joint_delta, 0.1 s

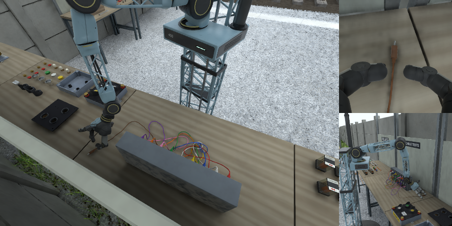R joints 18 74 14 103 6 -38 62, 808 -78 53, 66 -6 -75, 1 -100 9, 23, tips 0 -24 157, 30 122 159, 0 22 160, -30 123 159. Torso joints 821. Camera 781 546 855, -43 -46 -78, -70 71 -3

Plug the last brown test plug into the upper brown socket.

R500514499480498504499499t500500500i500503497m500500500r500502498
